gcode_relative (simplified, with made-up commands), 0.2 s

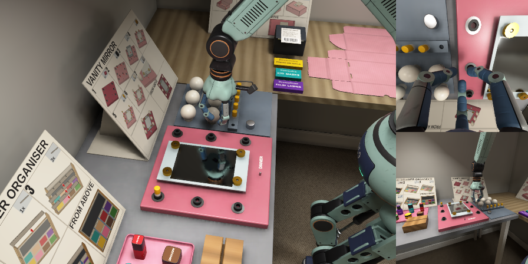R 489 -41 91, 1 0 -100, 51 86 0, 22, tips 0 -19 146, 17 10 146, -16 10 146. Base. Camera 407 822 841, 12 -72 -68, -99 -17 1

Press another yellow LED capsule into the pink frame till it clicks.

G91 G1 X-18.9 Y-41.8 Z-8.0 A0.0 B0.0 C0.0 S22.7
